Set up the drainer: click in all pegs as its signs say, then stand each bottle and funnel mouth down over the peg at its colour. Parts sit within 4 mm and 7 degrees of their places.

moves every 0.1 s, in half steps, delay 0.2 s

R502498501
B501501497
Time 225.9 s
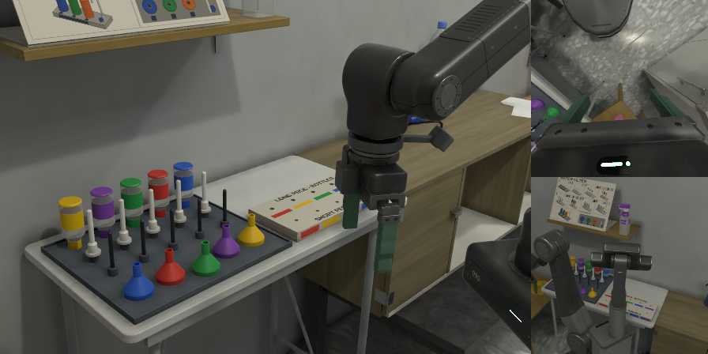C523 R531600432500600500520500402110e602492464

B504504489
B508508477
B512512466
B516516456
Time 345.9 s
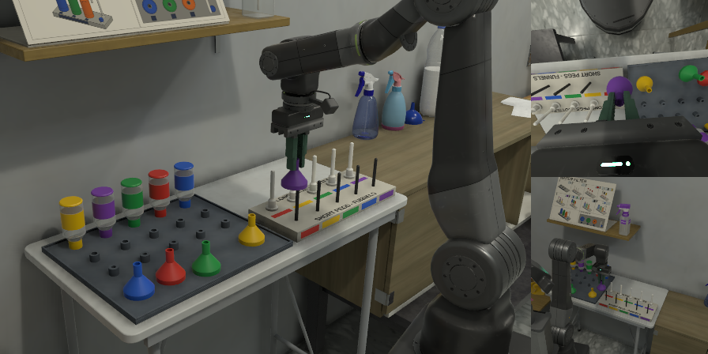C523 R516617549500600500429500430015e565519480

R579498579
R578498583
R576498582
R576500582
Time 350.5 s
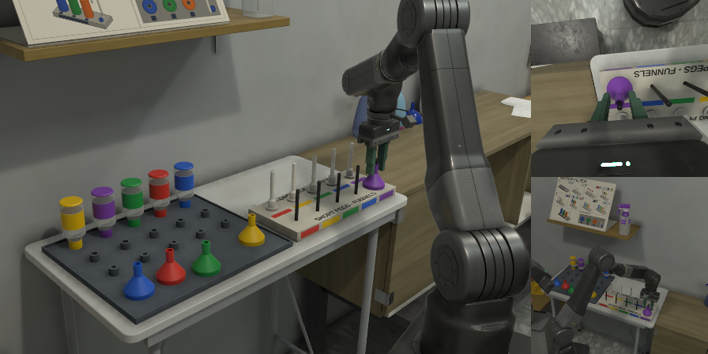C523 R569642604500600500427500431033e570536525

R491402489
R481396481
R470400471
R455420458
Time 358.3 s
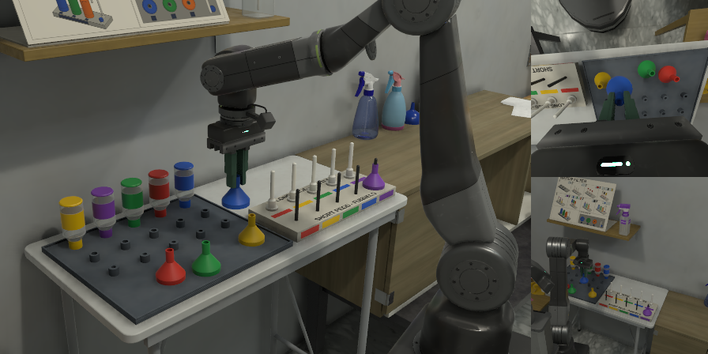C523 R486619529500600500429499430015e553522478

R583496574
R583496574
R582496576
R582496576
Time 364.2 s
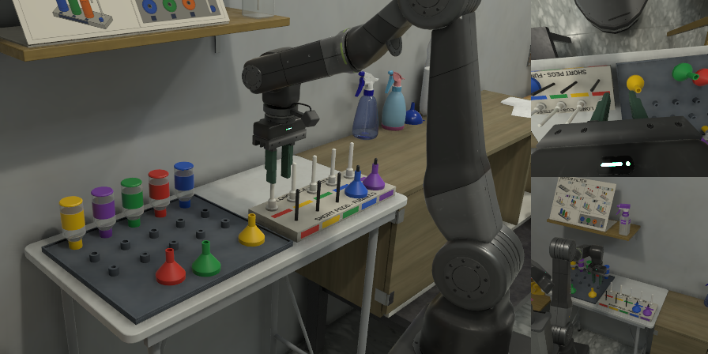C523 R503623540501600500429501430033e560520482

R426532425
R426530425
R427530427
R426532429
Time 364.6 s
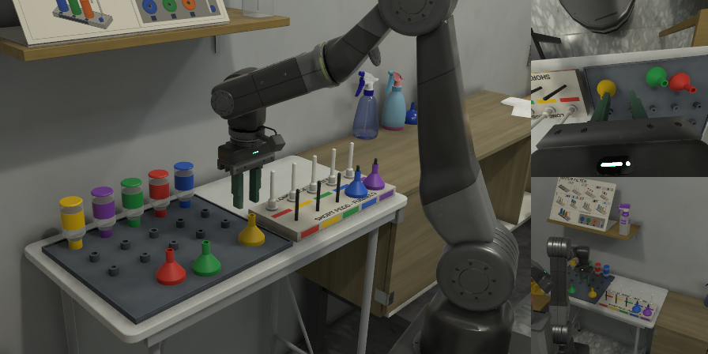C523 R487630524501600500429501430033e552522479

R438532438
R456528454
R475518475
R490508491
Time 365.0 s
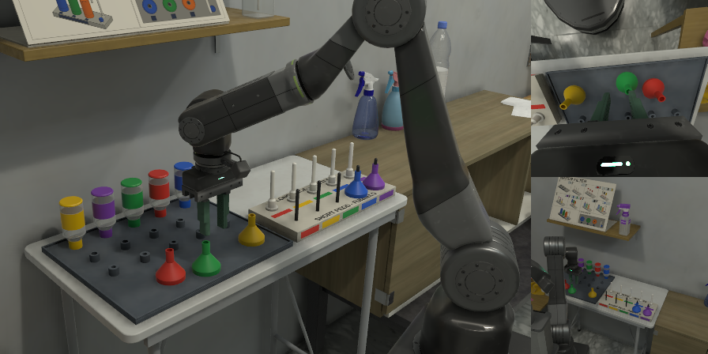C523 R472637510501600500429501430033e541526476

hold
hold
R504518501
R504536501
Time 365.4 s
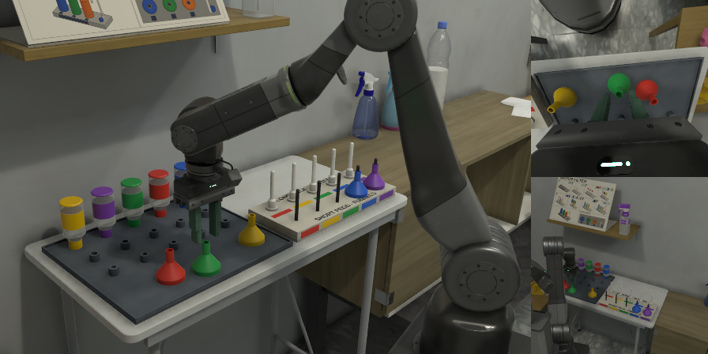C523 R470639508500600500429500430033e538527475

R504536501
R502524501
R503512499
hold
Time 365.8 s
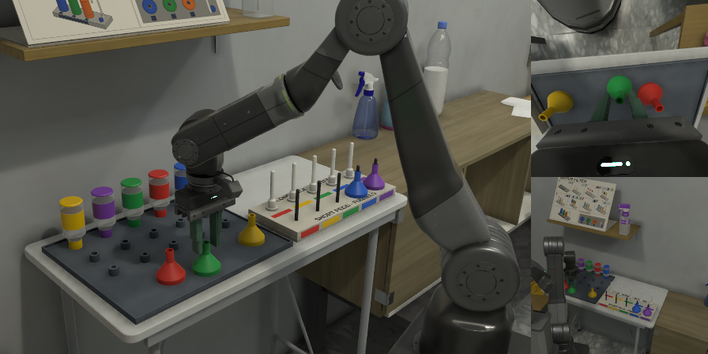C523 R470645509500600500429500430033e535529476

hold
R502498501500500500480
hold
hold
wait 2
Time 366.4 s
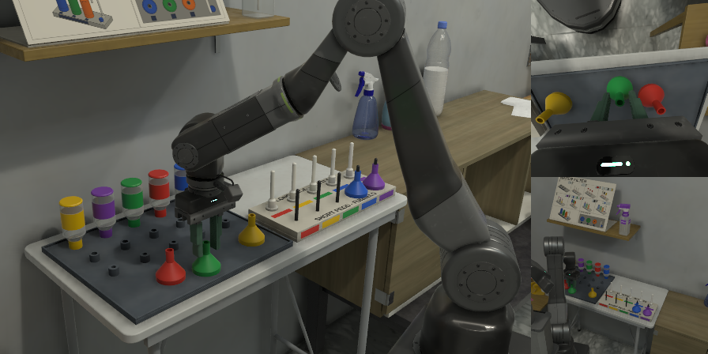C523 R470647509500600500429500430033e534529476

hold
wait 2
R503486499
R504472501
R513454511
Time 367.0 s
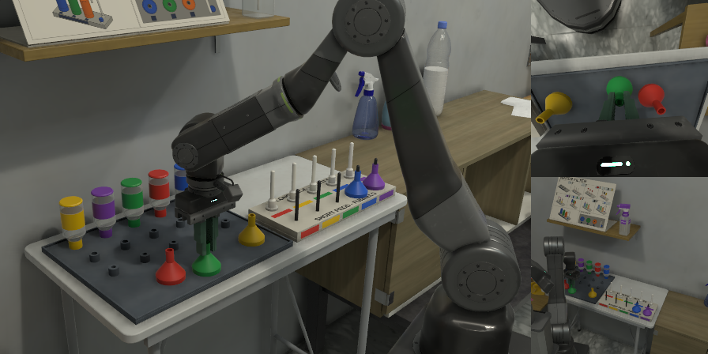C523 R470646509500600500429500430015e534529476

R526442523
R545438542
R562444561
R574452571
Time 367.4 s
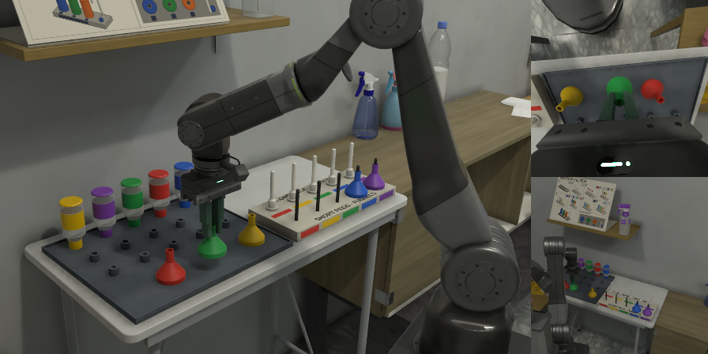C523 R474636512500600500429500430015e540526476

R577460572
R577466572
R579470574
R578470576
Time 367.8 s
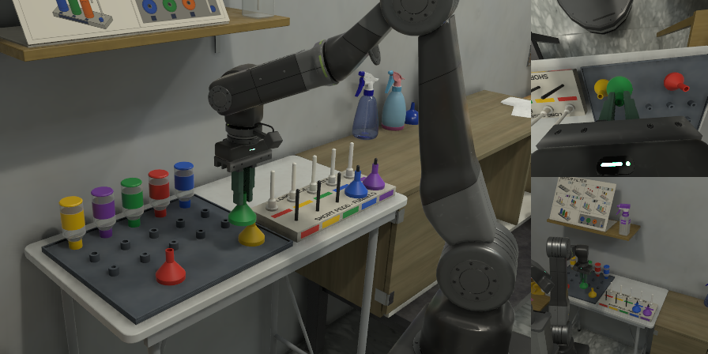C523 R489627527500600500429499430015e552522478

R578472576
R578474576
R579476574501502498500
R579480574
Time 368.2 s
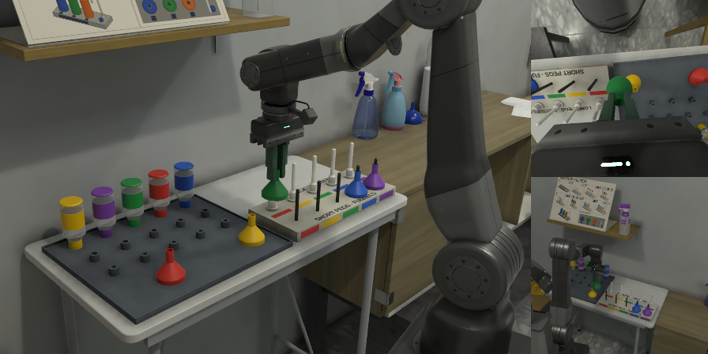C523 R506620543500600499429499430015e560520481

R580484577
R580490577
R580494577
R578500576
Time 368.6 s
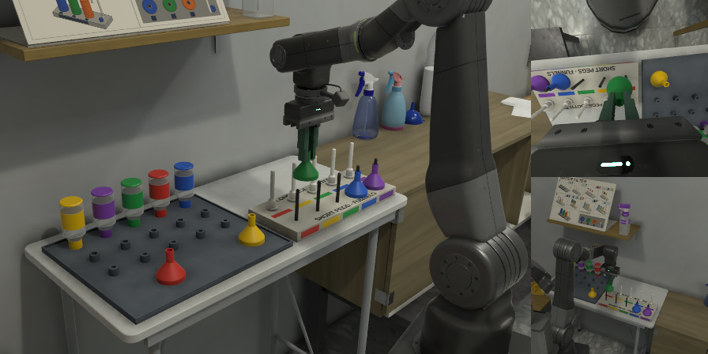C523 R523617560500600499428499431015e564520486

R575504571
R560512555
R539516536
R518512516
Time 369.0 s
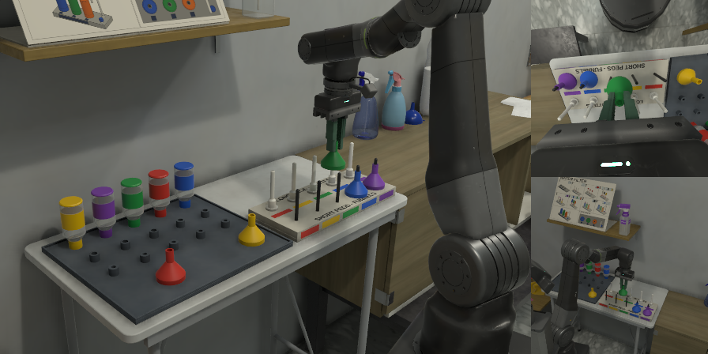C523 R540617576500600499428499431015e566522494

R505502504
R501498498
R501498498502502501500
hold
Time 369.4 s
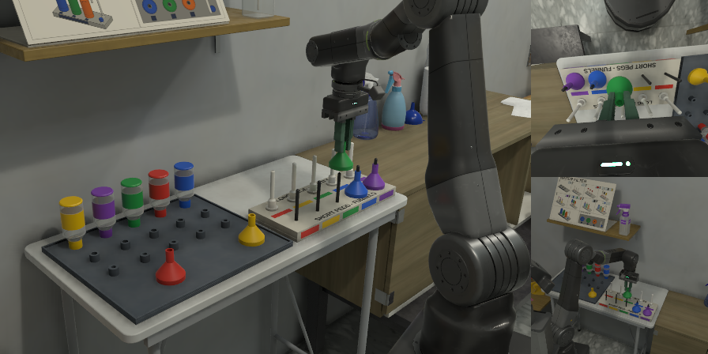C523 R543619579500600499428500431015e567523498

hold
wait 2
R497498495
hold
hold
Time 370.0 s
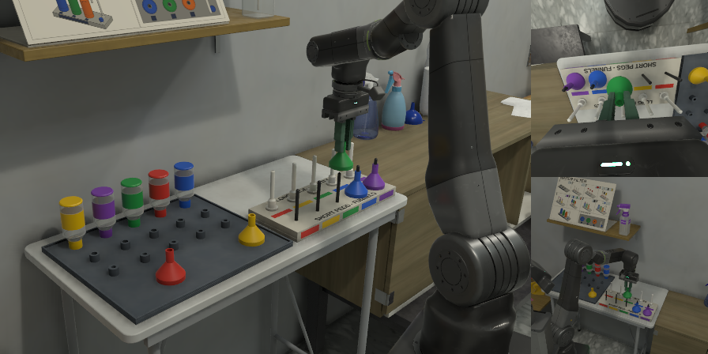C523 R543619579500600500427500431015e567523498

hold
R499518497
R499540497
R499552497
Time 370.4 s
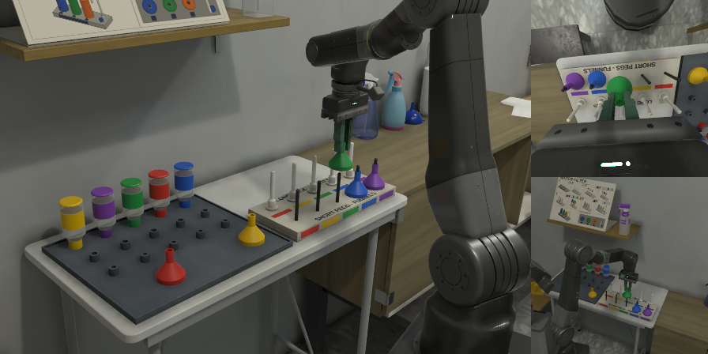C523 R543619579500600500427500431015e567523498

R501556498
R501556498
R501554498
R501546498
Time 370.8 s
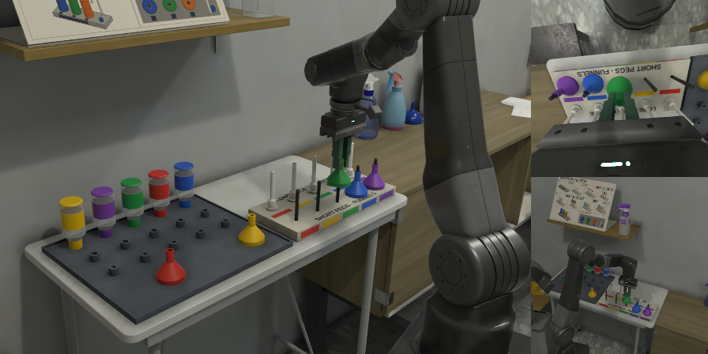C523 R543631579500600500427500431015e565525502

R501538498
R501526498
R501516498
hold
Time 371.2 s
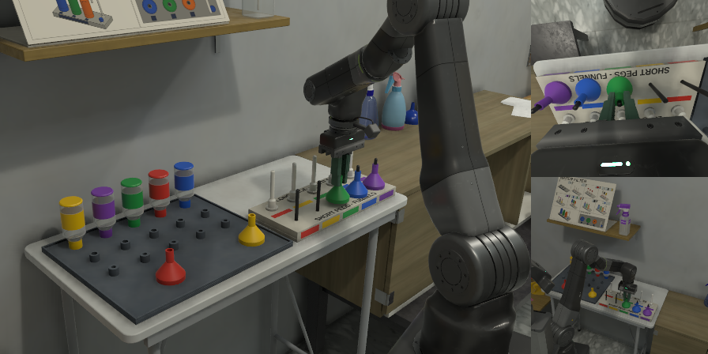C523 R543641579500600500427500431015e562527506

hold
R501500498500500500518
hold
hold
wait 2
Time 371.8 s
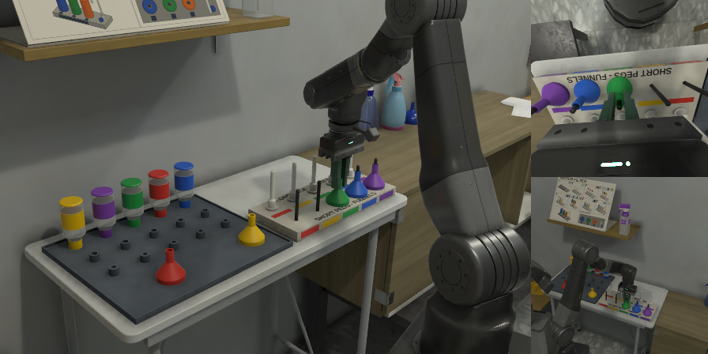C523 R543642579500600500427500431015e562528507

hold
R499492497
R497462495
R496430494
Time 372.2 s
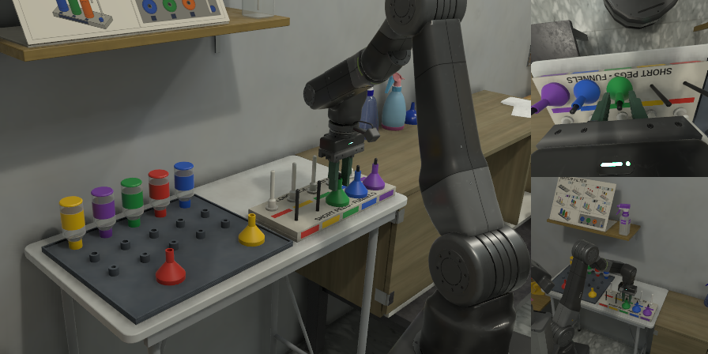C523 R543642579500600500427500431033e562528508

R487406487500498500500
R474402477
R451426458
R431460441
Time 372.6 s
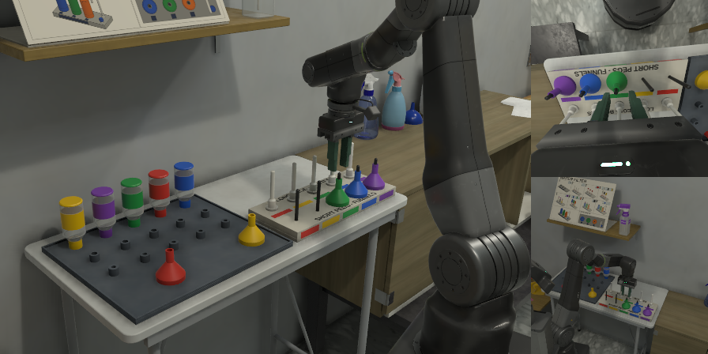C523 R540627577500600500428500431033e564524501

R419494431
R416516430
R415530432
R419536433499498502500
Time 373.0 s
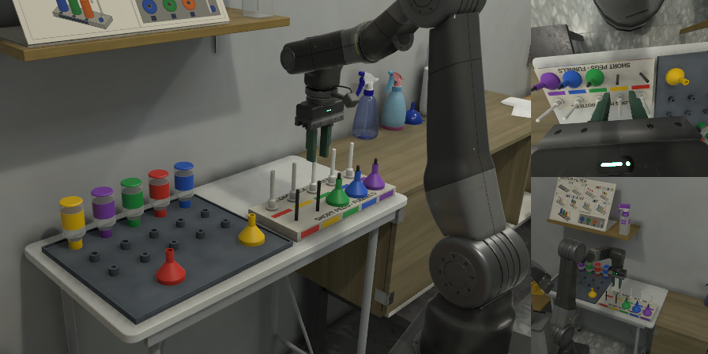C523 R525620565500600500428500431033e564521491

R421540434
R421542434
R421546434
R428546438
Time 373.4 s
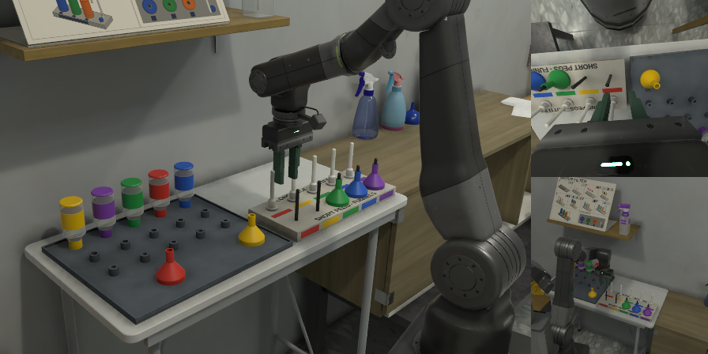C523 R507628551500600500429500430033e557522488

R444540452
R462530468
R482516484
R494504494
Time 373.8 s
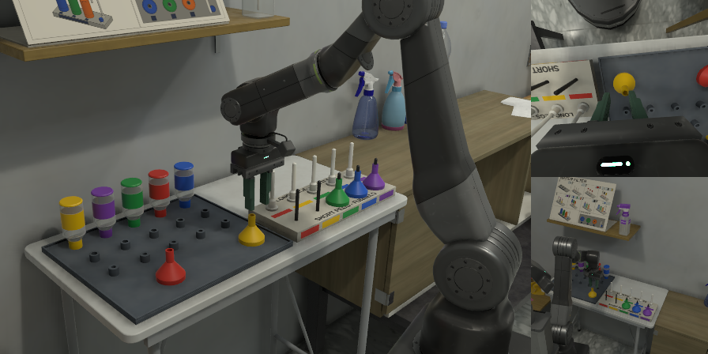C523 R493638539500600500429500430033e548525487

hold
R502498501
hold
hold
R502498501
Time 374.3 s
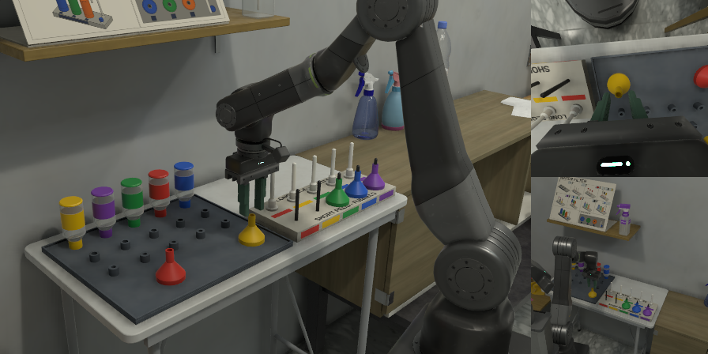C523 R492639538500600500429500430033e546526487

R504498501
hold
hold
hold
R501518498
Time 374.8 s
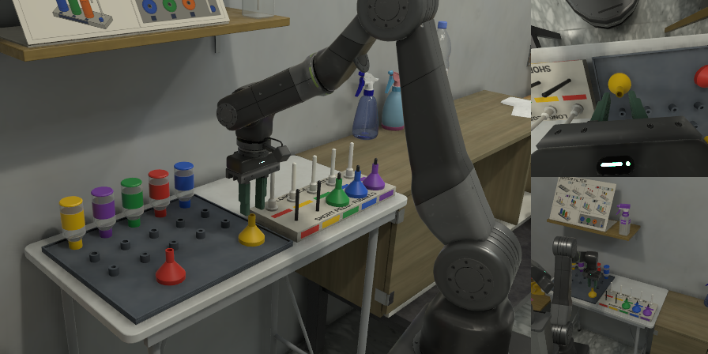C523 R492639539500600500429500430033e546526487

R499536497
R499536497
R501524498
R502512501
hold
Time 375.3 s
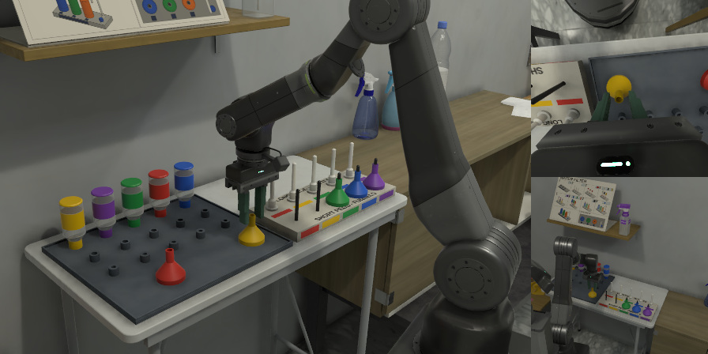C523 R492645538500600500429500430033e543527489

hold
R501498498500500500480
hold
hold
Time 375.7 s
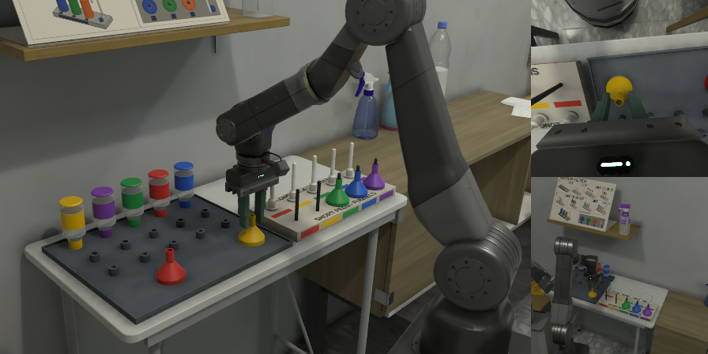C523 R492647539500600500429500430033e542528489

hold
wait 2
R503486499
R504472501
R507456504
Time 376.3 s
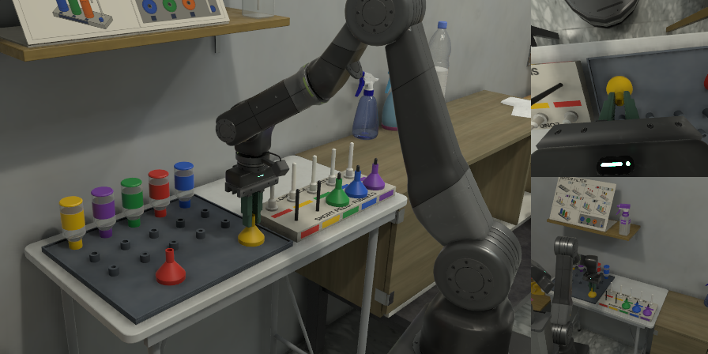C523 R491647538500600500429500430015e542528489

R512444508
R523428514
R535418522
R545418530
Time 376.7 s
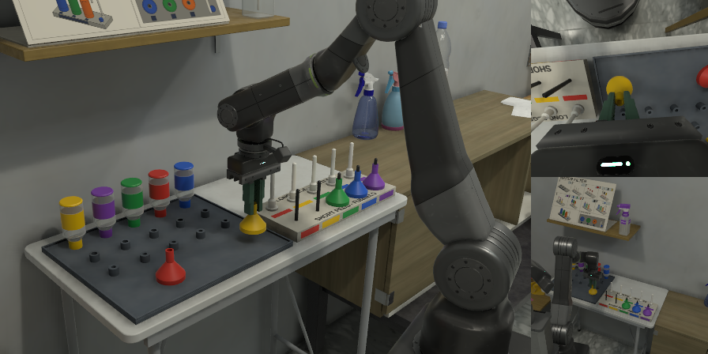C523 R493638540500600500429500430015e547525487

R551424536500502500500
R561440545
R569458552
R577478555
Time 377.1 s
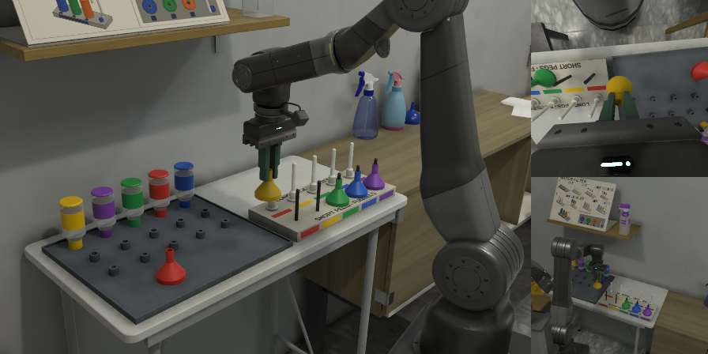C523 R502621546499600500428499430015e557521484

R579492555
R576504557
R571512553501502498500
R555516539
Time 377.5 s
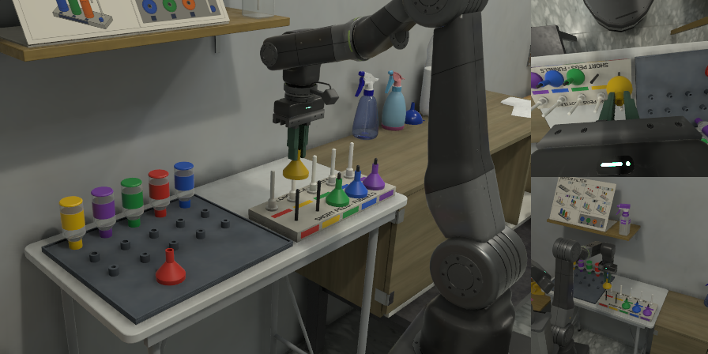C523 R517615557499600499428499431015e563520486

R536518525
R518512510
hold
hold
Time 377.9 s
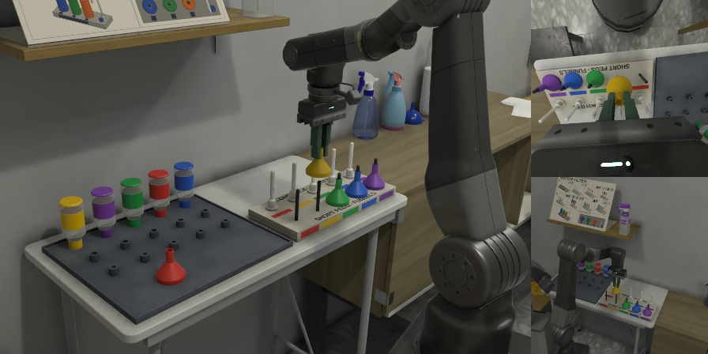C523 R529619566500600499427499431015e565521491

hold
hold
hold
R499500497
hold
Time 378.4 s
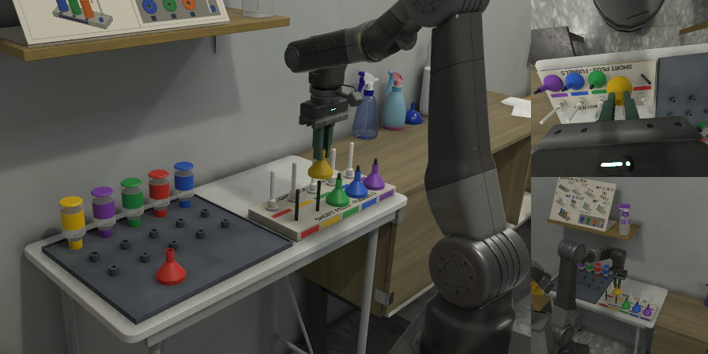C523 R530619567500600500427500431015e565521491

hold
hold
R501518496
R501538496
R501550498
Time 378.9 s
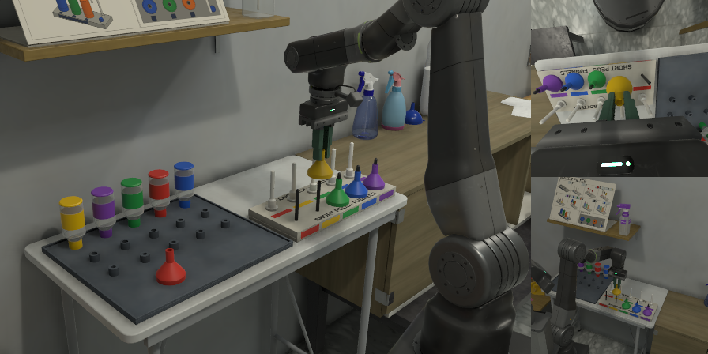C523 R530620567500600500427500431015e565521491

R500552500
R501554498
R501552498
R501548498
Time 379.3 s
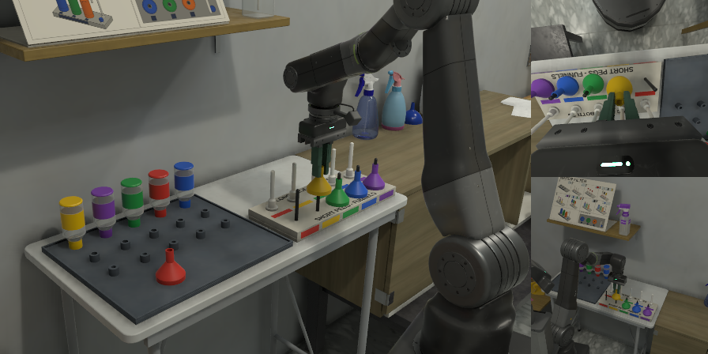C523 R530631567500600500427500431015e562523495

R501540498
R501528498
R501514498
R501506498
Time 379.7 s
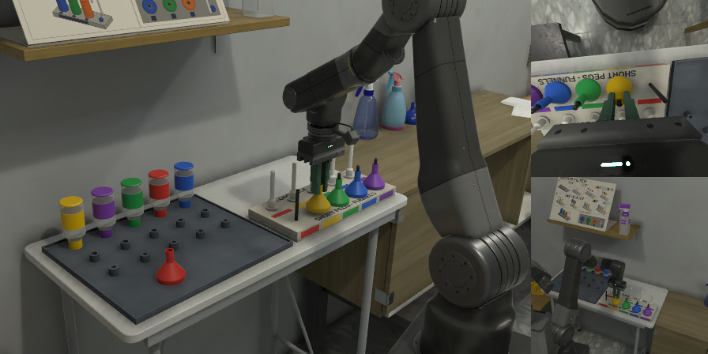C523 R530641566500600499427500431015e559525499

hold
hold
R501500498500500500518
hold
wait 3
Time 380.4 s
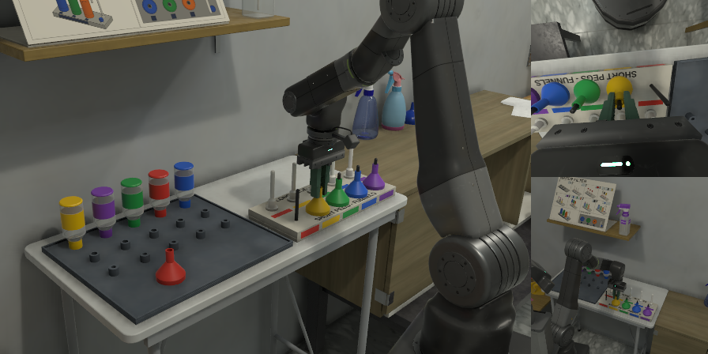C523 R530642567500600500427500431015e558526500

hold
R501480498
R499450497
R496420494
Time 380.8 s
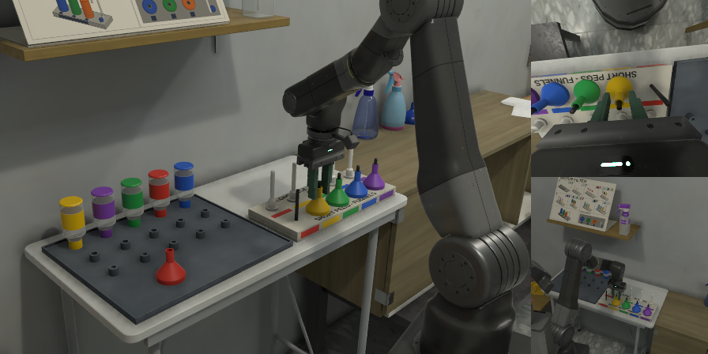C523 R530642566500600500427500431033e558526500

R489404488
R480402479
R464408467500498500500
R450430454
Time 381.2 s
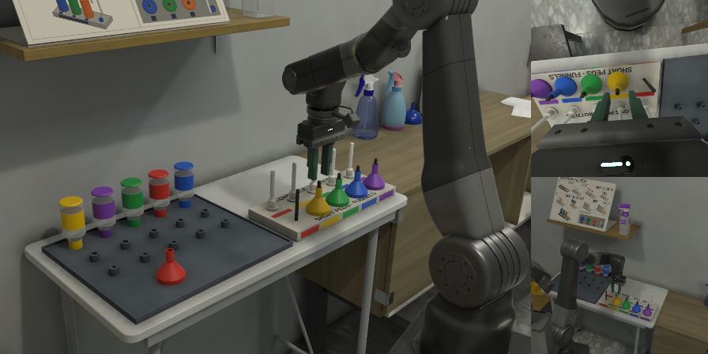C523 R528627566500600500427500431033e562522493

R433462440
R423490433
R422508430
R422518430
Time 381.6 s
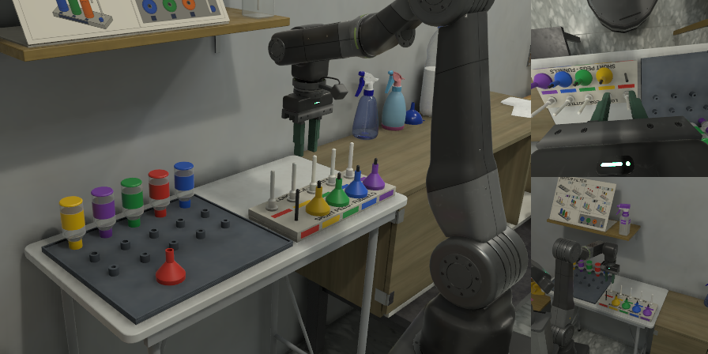C523 R518613556500600500428500431033e565520484

R424524431
R423526433
R423528433
R425530433
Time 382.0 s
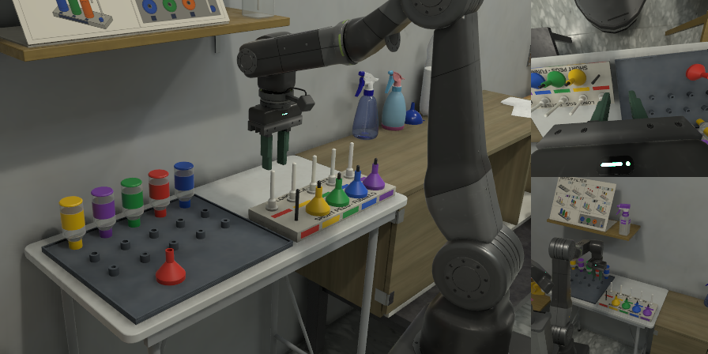C523 R501616541501600500428501431033e560520481

R425532433499498502500
R425532433
R427534434
R427534434
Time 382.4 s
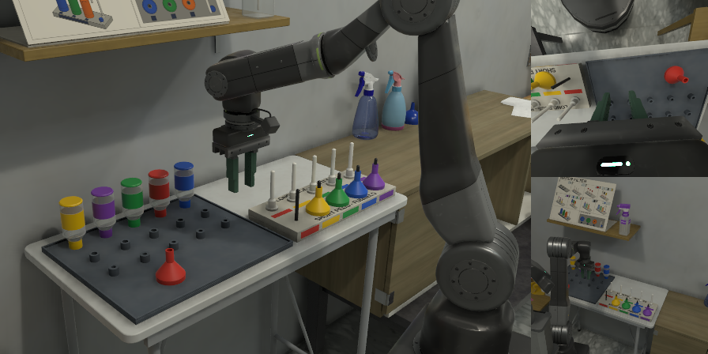C523 R484623527500600500428500430033e551522479

R427534434
R427534434
R430536437
R440534446
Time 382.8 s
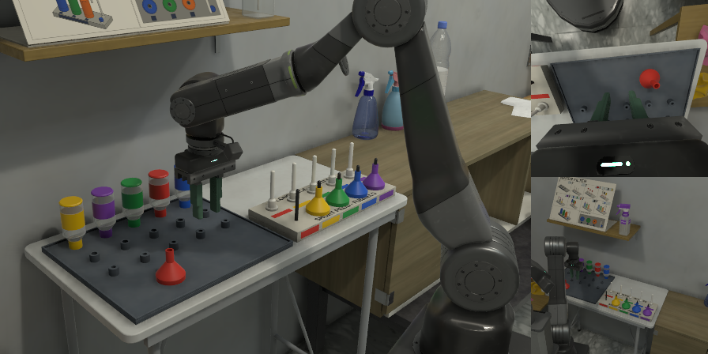C523 R468630513500600500429500430033e540526476

R458530461
R476520477
hold
hold
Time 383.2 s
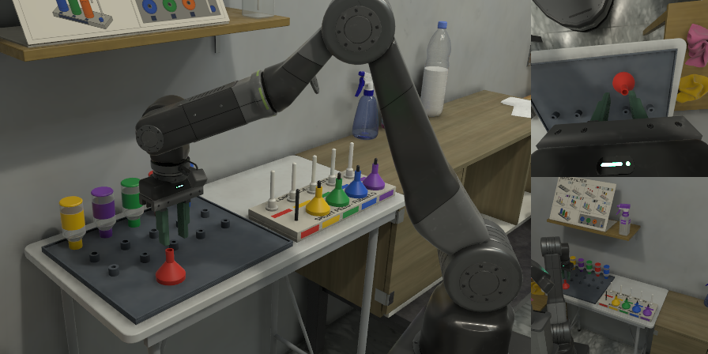C523 R455638501500600500429500430033e529532473

R502498501
hold
hold
hold
R504498501
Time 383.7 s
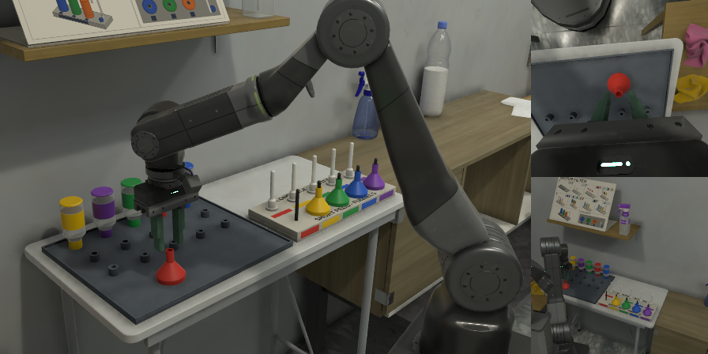C523 R453639500500600500429500430033e528532473

hold
R504498501
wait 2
R502516501
R502534501
R502536501
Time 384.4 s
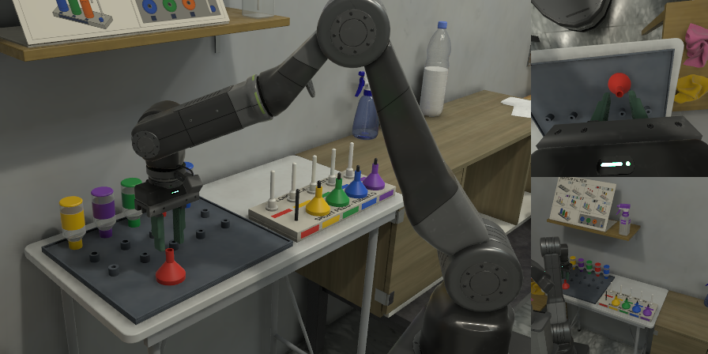C523 R453639501500600500429500430033e528532473

R502524501
R502512501
hold
hold
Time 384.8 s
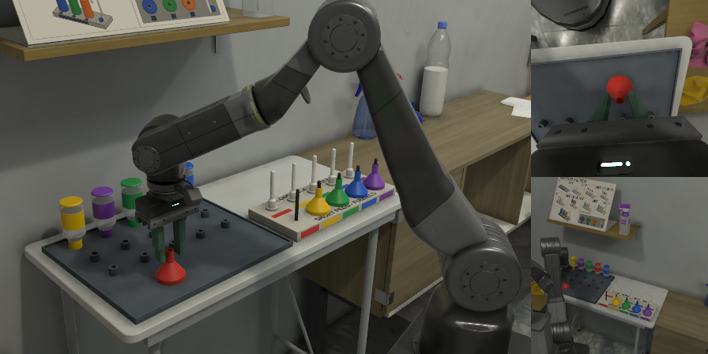C523 R453646501500600500429500430033e525534473

R502498501500500500480
hold
hold
hold
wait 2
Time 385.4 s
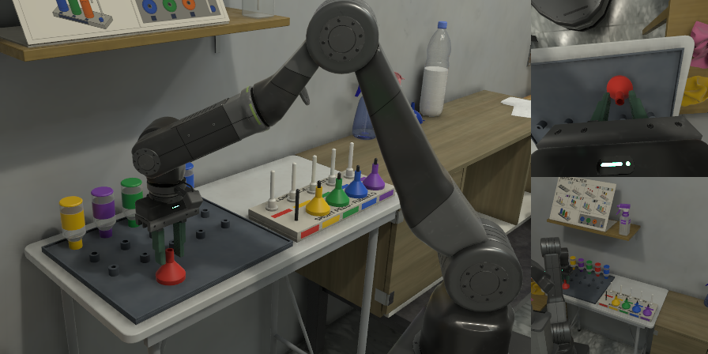C523 R453646501500600500429500430023e524535473

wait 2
R503486499
R504474501
R515462511
R532456525
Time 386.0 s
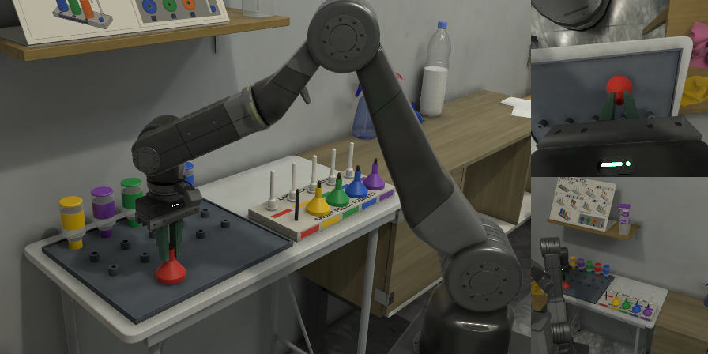C523 R453645501500600500429500430015e525534473

R553456543
R566460555
R574466562
R575470565
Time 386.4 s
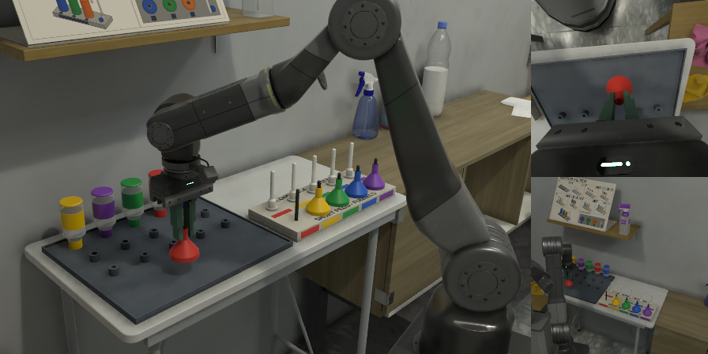C523 R461636508500600500429500430015e532530475

R577472566
R578472564
R576472563
R576472563
